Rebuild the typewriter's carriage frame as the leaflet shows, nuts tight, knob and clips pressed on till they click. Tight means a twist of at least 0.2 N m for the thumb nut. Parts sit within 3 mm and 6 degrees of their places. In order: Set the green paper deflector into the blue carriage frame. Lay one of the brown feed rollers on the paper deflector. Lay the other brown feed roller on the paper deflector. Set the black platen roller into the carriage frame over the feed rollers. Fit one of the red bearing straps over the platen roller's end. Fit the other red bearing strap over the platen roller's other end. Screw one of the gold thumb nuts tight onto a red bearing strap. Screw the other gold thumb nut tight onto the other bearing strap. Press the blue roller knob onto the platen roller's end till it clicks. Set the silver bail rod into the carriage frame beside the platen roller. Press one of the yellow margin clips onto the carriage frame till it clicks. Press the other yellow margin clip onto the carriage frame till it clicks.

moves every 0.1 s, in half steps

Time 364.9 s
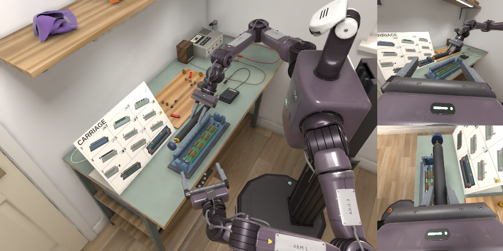C548 R495725450457571444418494557031e576671546 L497693369476510597597500524110e593692297

R534542426492500491500e461520478
R525532452495500494500e474518485
R513518478497500497500
R508510494
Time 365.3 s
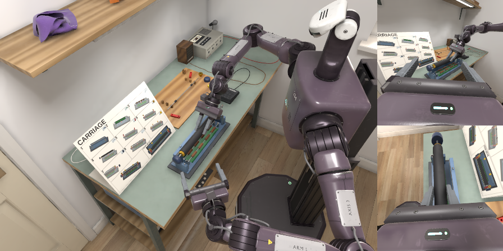C548 R499732441460571443418500557031e570674543 L497693369476510597597499524110e593693297

R504506499
hold
R503498500
hold
R504496502
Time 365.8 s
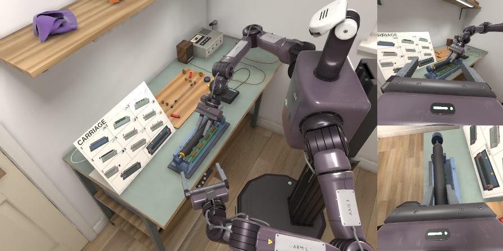C548 R500733441460571443418500557031e570675542 L497693369476509597597499524110e593693297

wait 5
R503496503
hold
R503496503
hold
hold
R501510502
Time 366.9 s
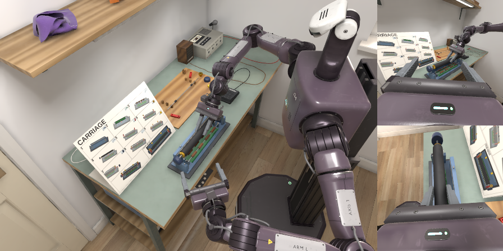C548 R500733441460571443418500557031e570675543 L497693369476510597597499524110e593693297

R501524502
R503538503497498500500
R501542504
R503534503
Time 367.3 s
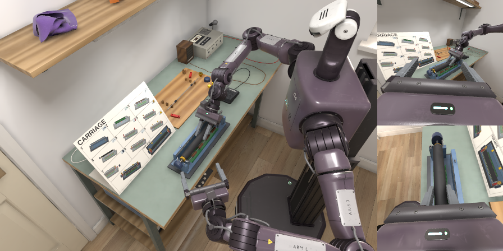C548 R499743441461571441417501556031e570679542 L497693369476510597597499524110e593693297

R503520500
R503510500
R503506503
R503502503
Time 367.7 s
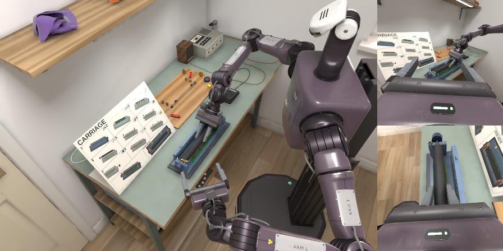C548 R499745441460571441417500556031e570680542 L497693369476509597597499524110e593693297

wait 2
R503500503
R501500502500500500510
R501498502500500500509
hold
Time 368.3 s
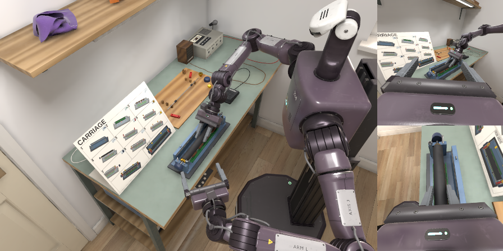C548 R499745441460571441417500556032e570680542 L497693369476510597597499524110e593693297

hold
hold
R503488500
R504472502
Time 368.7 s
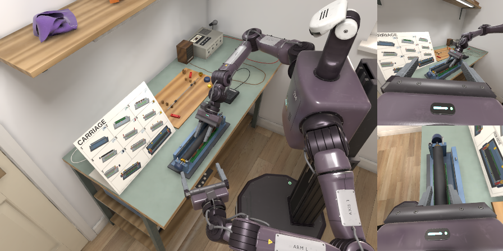C548 R499743441460571442417500556040e570680542 L497693369476510597597499524110e593693297

R501448504
R496432511502498499500
R477448538507494496500
R458478568513490494500
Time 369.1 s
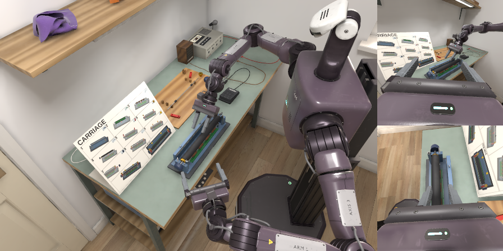C548 R496732447463574443416500554040e570674543 L497693369476509597597499524110e593693297

R448498581515488493500
R447506582515488493528
R448510584516490491500
R450512583516490491500e466474479
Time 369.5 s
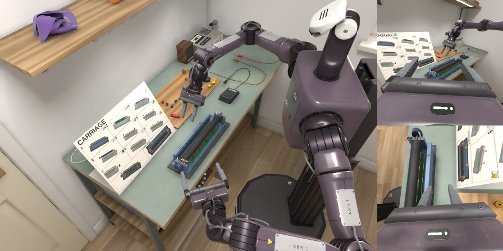C548 R483734465473582450411499546040e566670541 L497693369476510597597499524110e593693297

R451522578515490493500
R451530578515490493500
R451538578515490493500
R455538573515490493500
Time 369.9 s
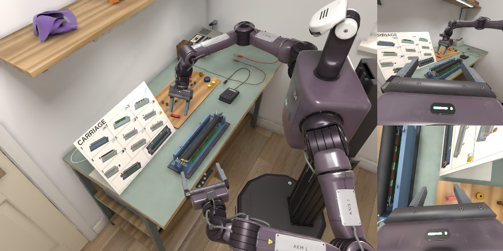C548 R472741482482588457408500539068e557667534 L497693369476510597597499524110e593693297

R466530555512492495500
R479518537507496499500
R491510521504498499500
R498504513
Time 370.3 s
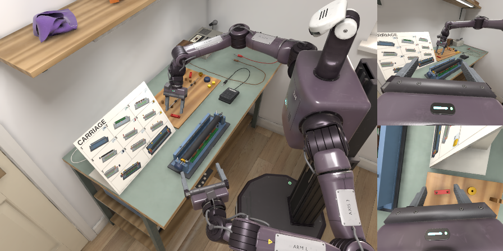C548 R468745489486591461406501535068e551666528 L497693369476510597597499524110e594693297

R498502507503500500500
R500502503
hold
hold
hold
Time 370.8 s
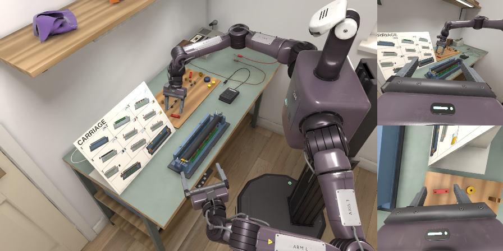C548 R467746490486591462406500535068e550666527 L497693369476510597597499524110e594693297

R503528503
R503554503500502500500
R503554500
R501536502
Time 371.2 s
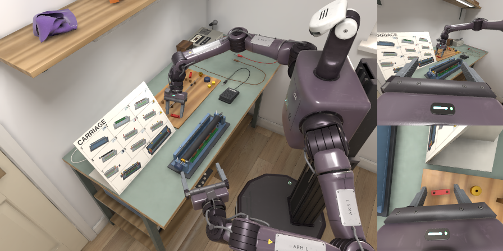C548 R467753490486591462407501536068e549670526 L497693369476510597597499524110e593693297

R503518500
hold
hold
R501498502501500502460
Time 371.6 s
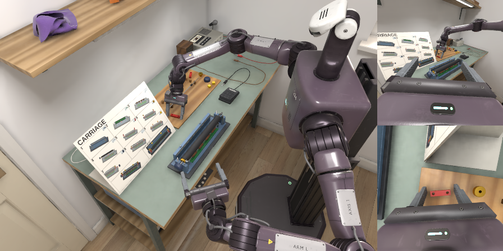C548 R467757490486591462407500536068e549671526 L497693369476510597597499524110e594693297

R501498502500500500460
R503498500500500500460
hold
R504498502498500501460
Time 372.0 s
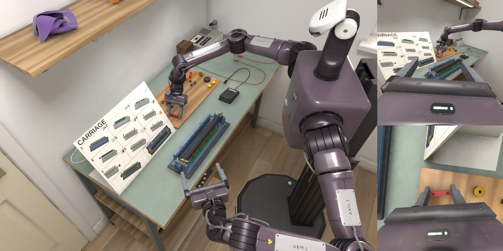C548 R467757490485592462407500536051e549671526 L497693369476510597597499524110e593693297

R503498500498500501490
R503498500500500500490
R503498500500500500490
hold
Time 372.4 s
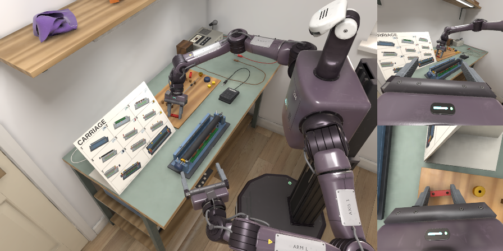C548 R467757490485591462407500536051e549671526 L497693369476510597597499524110e593693297

hold
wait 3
R501486502
R503470500
R503440495
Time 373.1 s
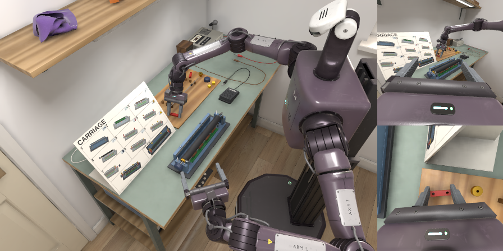C548 R467754490485591462407500536051e550669527 L497693369476510597597499524110e593693297

R504416489500502500500
R506406474
R507406459500502500500
R509408453500504500500
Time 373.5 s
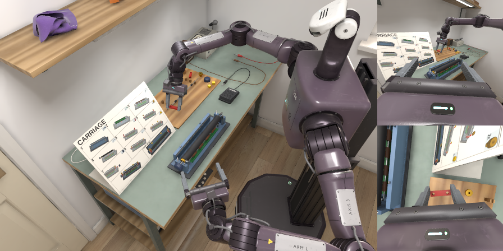C548 R468734484484591462407499537051e551661529 L497693369476510597597499524110e594693297

R509414445499504498500
R510440428499506498500
R513468410500508500500
R513496402500508500500
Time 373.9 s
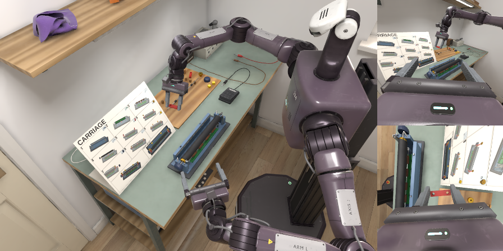C548 R469721468483591463409500542051e549657526 L497693369476510597597499524110e593693297

R512514400500508500500
R513522402500508500500
R513522402498508501500
R515522400498508501500
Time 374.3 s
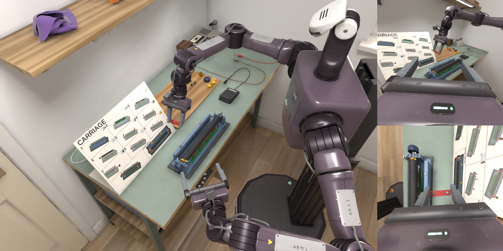C548 R472725446481591464412500548051e543660518 L497693369476510597597499524110e593693297

R515520400500508500500
R515520400500508500500
R513522402498508501500
R512522403498508501500
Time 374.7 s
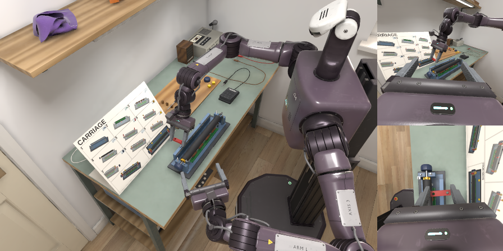C548 R474730423478591466415500553051e536663505 L497693368476510597597499524110e593693297

R511520409500508500500
R510516438
R508512469498502501500
R504508489
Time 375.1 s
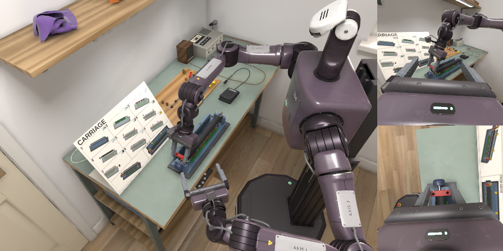C548 R476734409477591467417500556051e533666494 L497693368476509597597499524110e593693297

R503504495
R503502497500500500500
hold
hold
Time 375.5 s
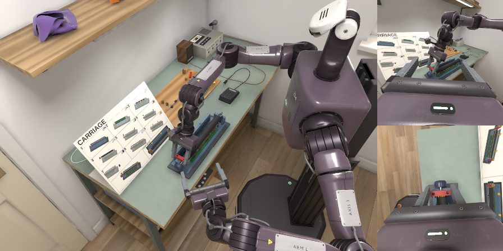C548 R476736407477591466418500557051e533666493 L497693369476509597597499524110e593693297

hold
hold
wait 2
R503500500
R503506500
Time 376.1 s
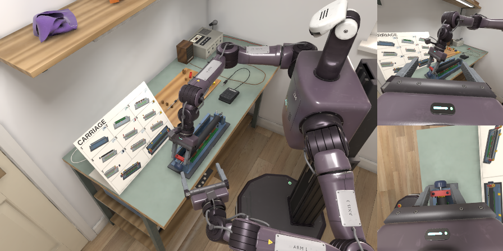C548 R476736407477591466418500557051e533666493 L497693369476509597597499524110e593693297

R501510502
R501508502
R503508503
R504508502
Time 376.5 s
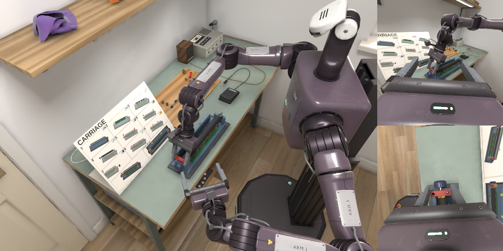C548 R476738407477591466418500557051e533667492 L497693369476510597597499524110e593693297

R503508500
R501510502
R501510502
R501508502
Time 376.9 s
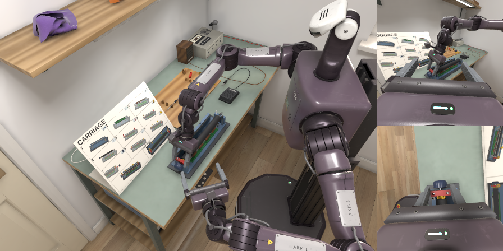C548 R476741407477591466418500557051e533669492 L497693369476510597597499524110e593693297

R504508502
R504508502
R501506502
R501502502
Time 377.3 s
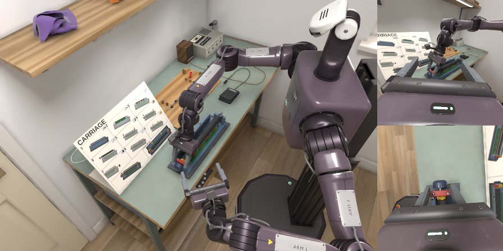C548 R476742407477591466418500557051e533670492 L497693369476510597597499524110e593693297

hold
hold
R504500502500500500510
R504500502500500500509
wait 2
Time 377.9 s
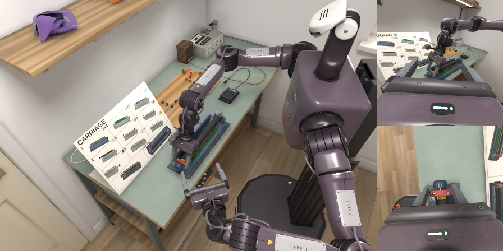C548 R476743407477591466418500557061e533670492 L497693369476510597597499524110e593693297

hold
R501498502
R501490502
R501478502
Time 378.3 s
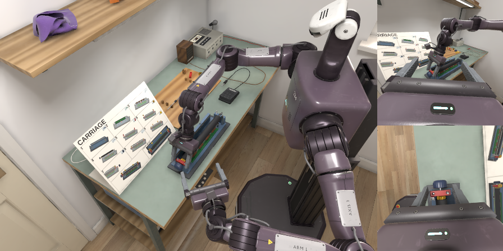C548 R476741407477591466418500557060e533669492 L497693369476510597597499524110e593693297

R503466519500504503500
R506456547498510504500
R508462577497514505500
R509482600497518508500
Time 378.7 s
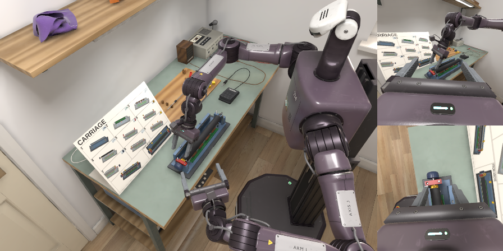C548 R477734419471590467423498563060e535667502 L497693369476509597597499524110e593693297

R509494608495520510508e543504597
R511498609495518510500e550502589
R510498607497518508500
R510498607497520508500
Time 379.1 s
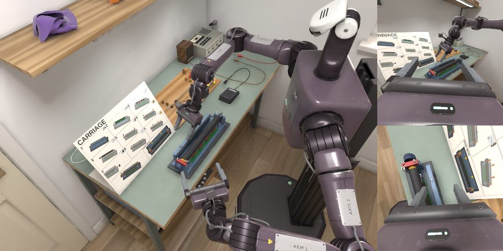C548 R479734443460586470433495574068e547667524 L497693369476509597597499524110e594692297

R510498607495520510500
R510498607495520510500
R510500610497518508500
R510502610498518510500
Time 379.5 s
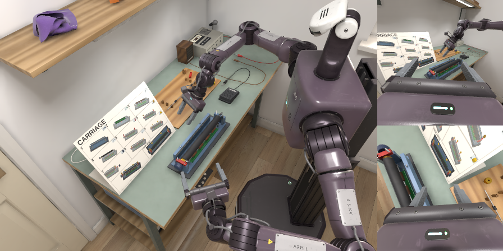C548 R480733468449582474445493583068e564669539 L497693369476509597597499524110e593692297

R511506609495520510500
R511510609495520510500
R509510608496520511500
R510510607495520510500
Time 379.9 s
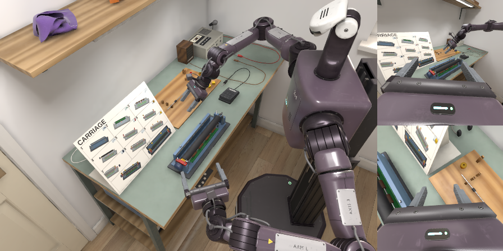C548 R482736492440577480460492591068e582670549 L497693369476510597597499524110e593692297

R511510609495518510500
R511510609497518508500
R511510609497520508500
R510510607496520511500
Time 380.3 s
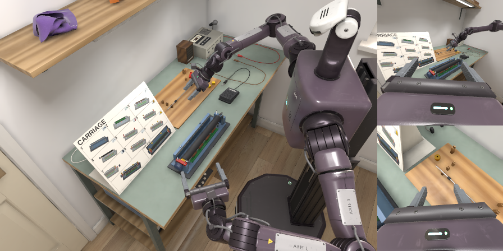C548 R485738516432572487474493596068e598668552 L497693369476510597597499524110e593692297

R510512607496520511500
R510510607495520510500
R511510609495520510500
R511510609498518510500
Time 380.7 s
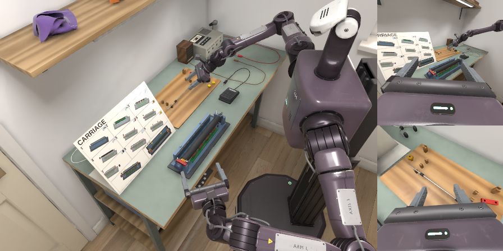C548 R487741540426567495489495599068e608667553 L497693369476510597597499524110e593692297

R513510607498518510500
R513510607495520510500
R511510609495520510500
R511510609495520510500
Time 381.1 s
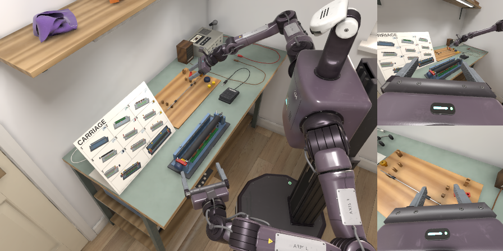C548 R489743565421561504504498600068e611666553 L497693369476510597597499524110e593692297

R511508590497518508500
R508504562500512506500
R504502536500506503500
R504500520500504503500
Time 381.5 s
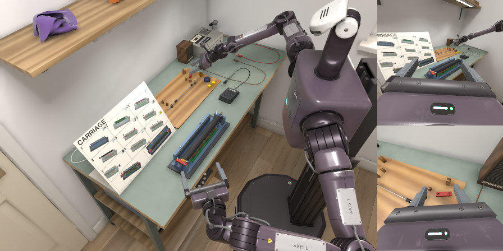C548 R490745577419558510512500599068e610667553 L497693369476510597597500524110e593692297

R503500510
hold
R501498502
hold
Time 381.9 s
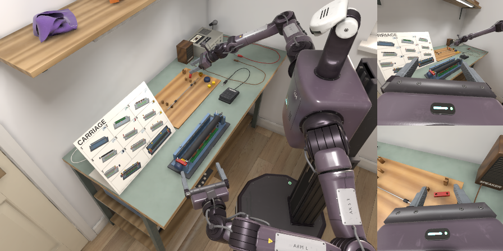C548 R490745579419558510513500599068e610667553 L497693369476510597597499524110e593692297

hold
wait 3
R502498496
hold
hold
